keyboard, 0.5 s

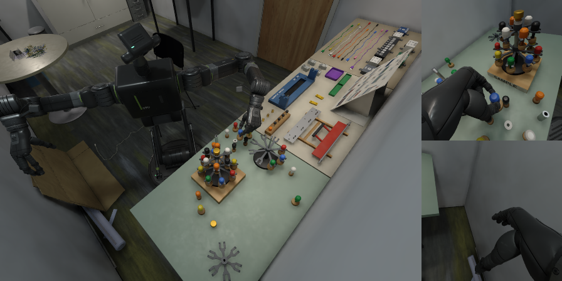R -675 633 417, 20 98 1, 5 0 -100, 96, tips 15 -12 123, 21 106 124, 4 106 125, -13 107 122, -28 104 102. L 104 774 636, -44 89 -6, -13 1 99, 9, tips 15 -29 124, 15 -62 125, 7 -44 66, -10 -40 59, -21 -40 53. Base. Camera 913, -5 80 60, 100 6 0

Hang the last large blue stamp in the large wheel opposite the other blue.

L> d36 f21 s13 q2 x9 middle 0 -1 -2 ring 0 -1 -1 little -1 -1 -2
